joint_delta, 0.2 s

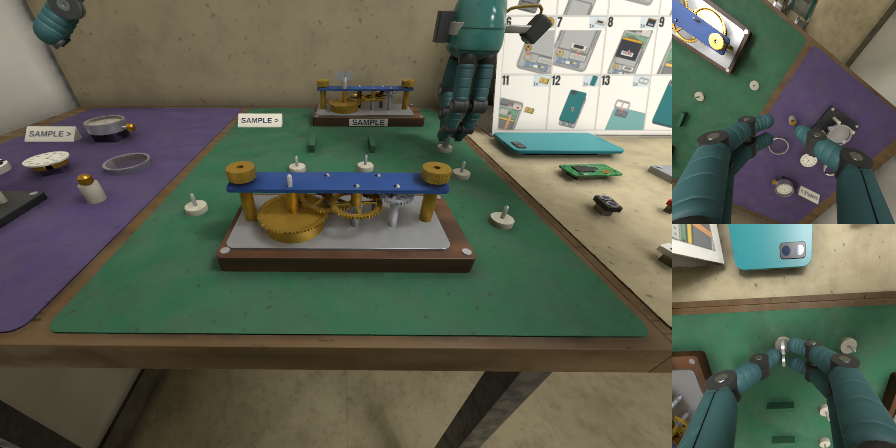R joints 93 47 -65 74 -98 89 47, 596 -163 36, 0 1 -100, -100 0 0, 8, tips 0 -13 146, 12 12 147, -12 12 147. L joints 93 77 -54 120 -80 97 -173, 424 222 163, 0 0 -100, -51 86 0, 23, tips 0 20 145, 12 -19 146, -12 -19 146. Torso joints 422. Base. Head 0 37. Camera 188 0 166, 80 0 -60, 0 -100 0

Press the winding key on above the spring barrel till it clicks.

R500500500500500500500492t500506500i500494500m500494500 L500500500500500500500501t500500500i500500500m500500500 B500500500
